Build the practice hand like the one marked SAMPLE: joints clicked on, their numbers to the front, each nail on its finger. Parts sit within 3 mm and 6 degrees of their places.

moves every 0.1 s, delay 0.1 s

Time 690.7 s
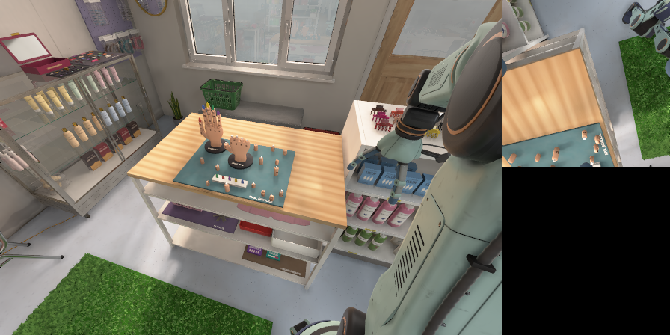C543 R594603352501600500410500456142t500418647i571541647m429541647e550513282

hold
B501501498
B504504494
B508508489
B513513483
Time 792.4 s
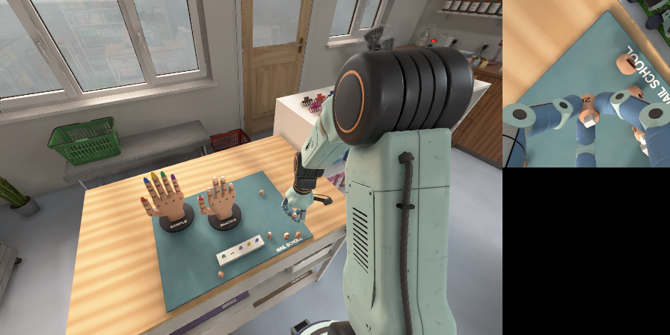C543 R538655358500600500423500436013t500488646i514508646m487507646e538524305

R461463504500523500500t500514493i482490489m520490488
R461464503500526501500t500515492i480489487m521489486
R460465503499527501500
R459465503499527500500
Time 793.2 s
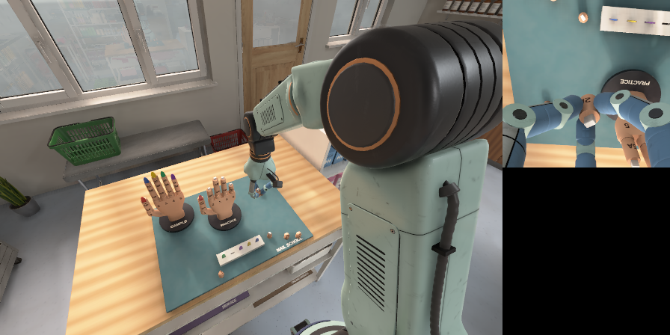C543 R502624361501600500400501509013t500488646i514508646m487507646e530518291

R457471503499526500500
R455472504500527500500
R454474504500525501500
R455479503500521501500
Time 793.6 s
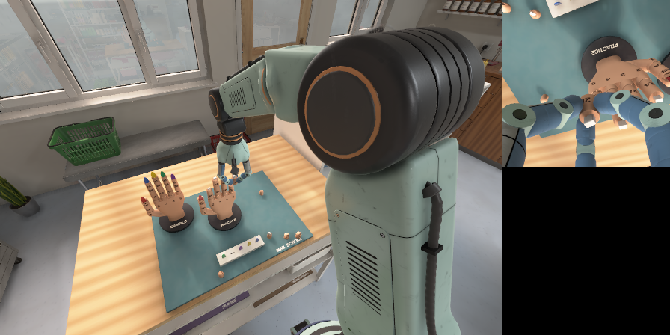C543 R483611363501600500411501546013t500488646i514508646m487507646e525520293

R458488503499516500500
R464498503499509500500
R474511502500504501500
R485519501
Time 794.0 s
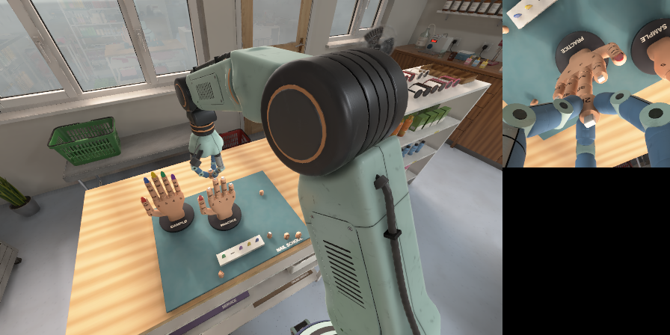C543 R468610364501600499420502560013t500488646i514508646m487507646e517524297

R494518501
R498513500
R500506500
hold
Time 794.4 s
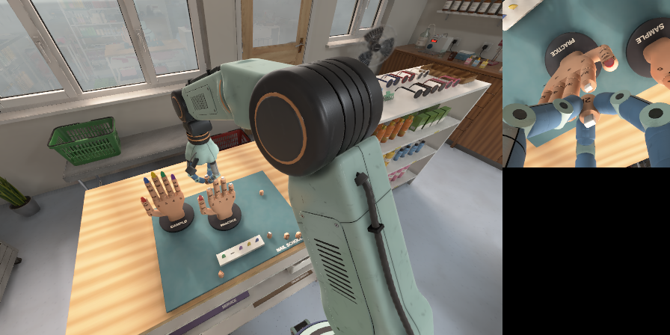C543 R466616364501600499420501560013t500488646i514508646m487507646e515526299

hold
hold
hold
R500505500
R500511500500498500500
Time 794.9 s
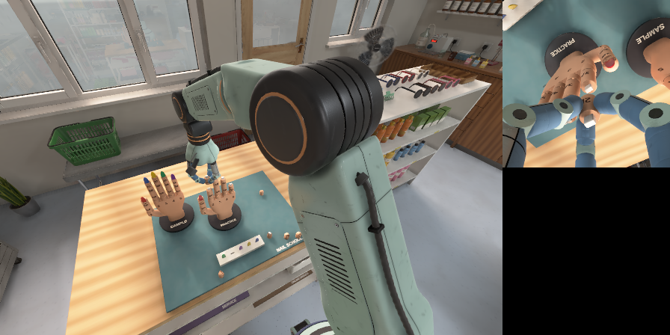C543 R466616364500600499420501560013t500488646i514508646m487507646e515526299

R500513501
R500512500500498500500
R500511500
R500510500m522490486
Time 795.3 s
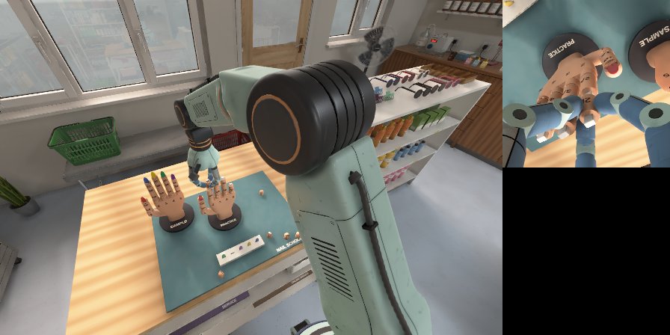C543 R466622364500600499418501557013t500488646i514508646m487507646e514527300

R500509500
R500508500
R500505501
hold
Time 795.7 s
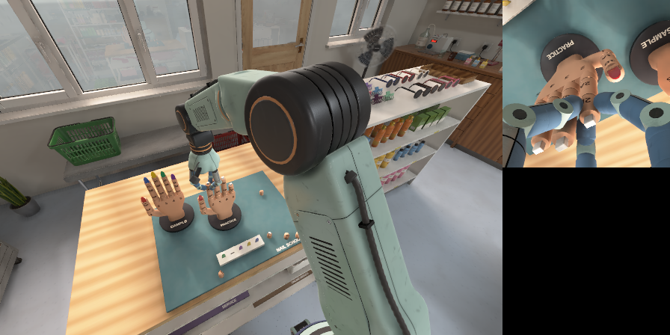C543 R466624364500600499418500557012t500488646i514508646m488507646e514528301

hold
R500507501t500518490i475487484m524488484
R500509501t500527482i465482471m534482471
R500512501t500528481i464481470m535481470
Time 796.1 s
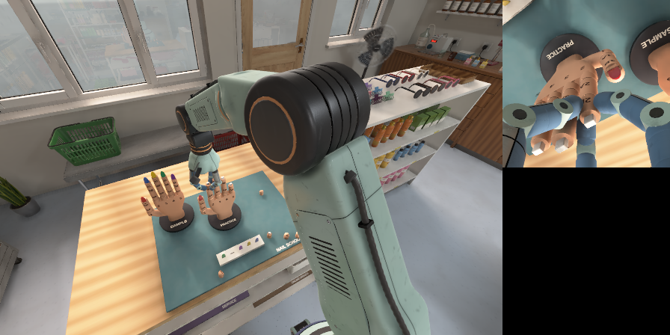C543 R466624365500600500418500557012t500489645i515508645m488507645e514528301

R500514501t500528480m534480469
R500516501
R500517501
R500517501
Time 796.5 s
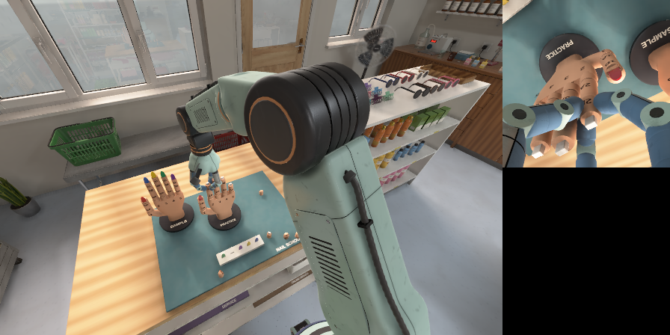C543 R465625365499600500418499557011t500490644i515508645m489507644e513528302

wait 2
R499510501
R499504501
R499501501
R500499501
